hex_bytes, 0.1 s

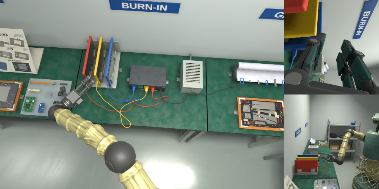R -283 1091 471, 65 -1 76, 27 -93 -24, 34. Base. Camera 1306, 0 94 34, 100 0 0

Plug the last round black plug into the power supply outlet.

74F8788D48137C486FB12800800800
